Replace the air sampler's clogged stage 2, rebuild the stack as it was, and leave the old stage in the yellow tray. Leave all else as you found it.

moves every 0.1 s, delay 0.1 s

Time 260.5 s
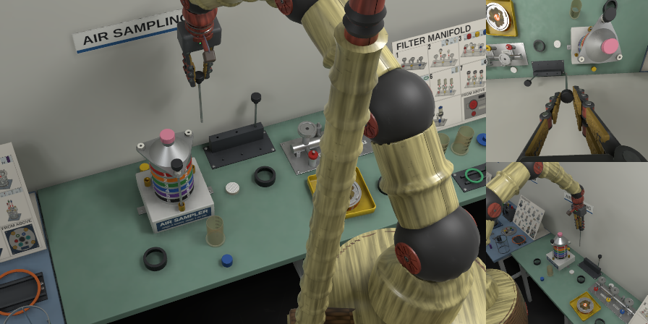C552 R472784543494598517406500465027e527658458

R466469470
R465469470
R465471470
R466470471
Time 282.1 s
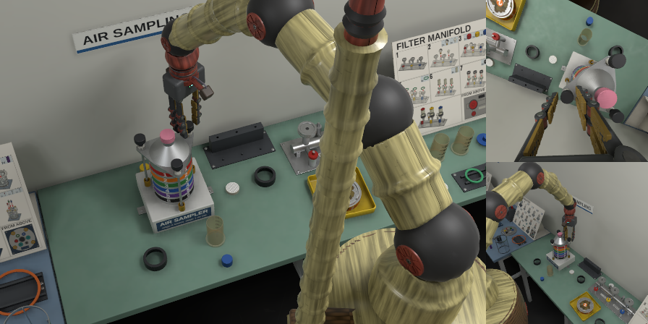C552 R467810527500600500430500429039e517673462

hold
hold
hold
hold
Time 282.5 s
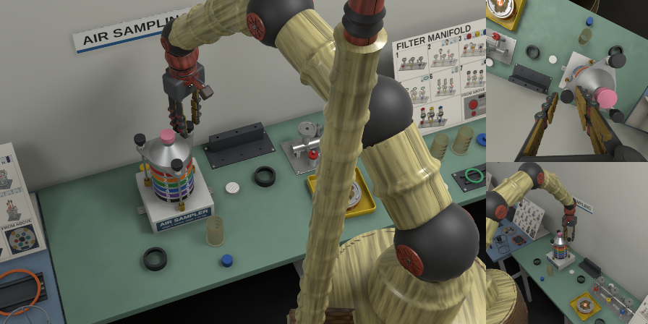C552 R466810527500600500430500429038e517673462

hold
hold
hold
hold
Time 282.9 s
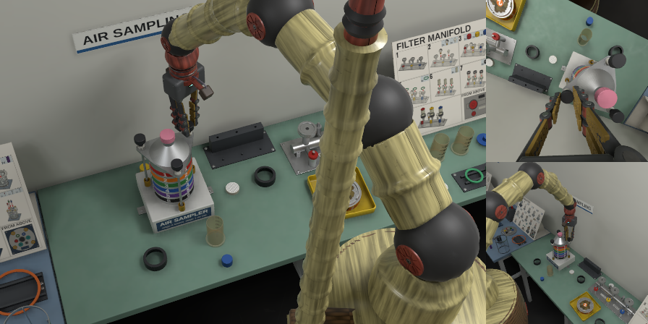C552 R466810527500600500430500429026e517673462

hold
R501498499500504501490
R501498499500521501500
R501498499500540500500
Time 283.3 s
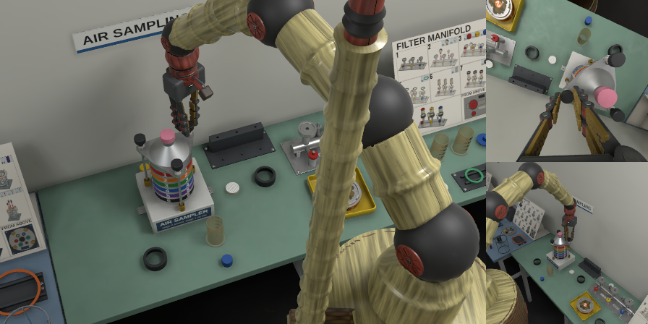C552 R466810527500600500426500432026e517673462

R501498499500551500500
R501498499500553501500
R501498499500553501500
R501498499500553500500
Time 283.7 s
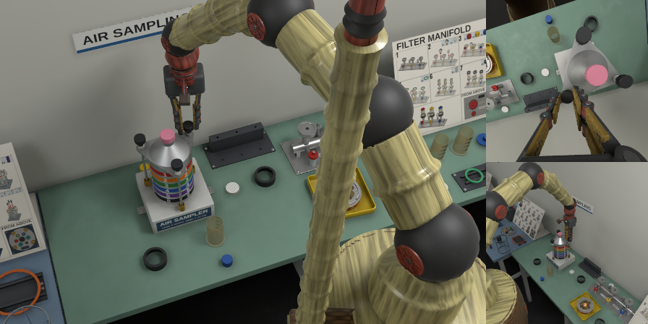C552 R467810527500600500400500497026e517673462

R501498499500553501500
R501498499500553501500
R501498499500553500500
R501498499500553501500
